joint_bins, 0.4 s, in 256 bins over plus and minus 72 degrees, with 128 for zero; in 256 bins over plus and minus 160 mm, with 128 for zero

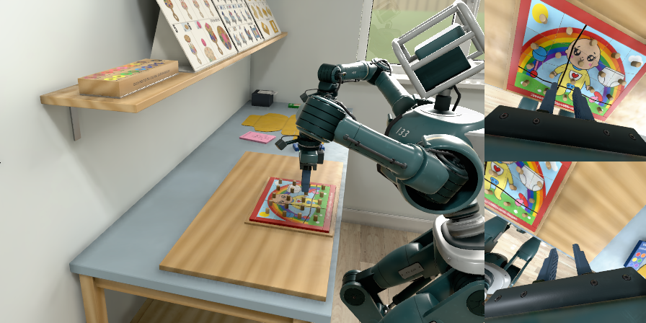R joints 133 61 -111 124 -64 93 14, 341 -240 958, 0 0 -100, 73 -69 0, 30. L joints 117 18 -109 111 -69 73 95, 365 22 875, 1 0 -100, 17 -99 0, 30. Torso joints 256. Base. Camera 262 1169 1409, 24 -90 -38, -97 -26 2

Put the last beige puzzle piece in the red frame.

128 128 128 128 128 128 128 69 142 160 130 144 137 142 114 69 129 128 128 128
